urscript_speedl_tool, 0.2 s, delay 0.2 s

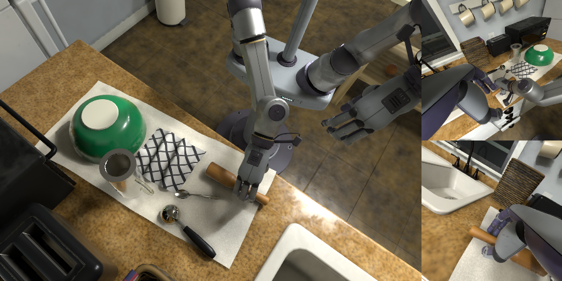R 157 818 247, 4 96 -28, -48 -23 -85, 37, tips 17 25 137, 25 77 138, 6 78 138, -14 79 134. L 307 534 336, -21 93 29, 71 -6 70, 47, tips 17 -20 137, 25 -83 138, 6 -83 138, -15 -84 134. Camera 848, 4 89 45, 100 -4 0

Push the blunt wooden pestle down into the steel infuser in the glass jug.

speedl(in_tool([0.000, 0.000, 0.000, 0.00, 0.00, 0.00]), a=5) # right
rq_move(205) # right
set_thumb([0.001, 0.017, 0.000]) # right
set_index([0.002, -0.013, 0.000]) # right
set_middle([0.000, -0.017, 0.000]) # right
set_ring([0.002, -0.026, 0.000]) # right
speedl(in_tool([0.000, 0.000, 0.000, 0.00, 0.00, 0.00]), a=5) # left
rq_move(140) # left
set_thumb([0.000, 0.000, 0.000]) # left
set_index([0.000, 0.000, 0.000]) # left
set_middle([0.000, 0.000, 0.000]) # left
set_ring([0.000, 0.000, 0.000]) # left
